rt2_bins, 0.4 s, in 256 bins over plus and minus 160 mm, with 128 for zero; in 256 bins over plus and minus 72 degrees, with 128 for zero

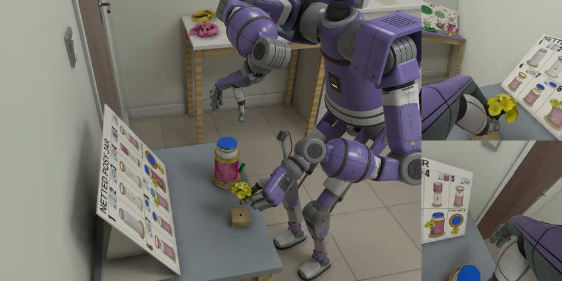R 493 49 1043, 3 0 -100, 37 -93 1, 77, tips 15 1 125, 22 92 126, 4 93 126, -13 93 122. L 527 209 860, 61 -48 -63, -62 -79 -1, 0, tips 15 -39 125, 16 -54 126, 6 -44 68, -10 -41 61. Camera 933 779 1588, -37 -70 -60, -88 47 0

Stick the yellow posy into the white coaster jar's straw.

0 128 128 128 128 128 128 51 128 128 128 128 128 128 128 128 128 128 128 128 86 83 142 118 115 153 255 128 128 128 128 128 128 128 128 128 128 128 128
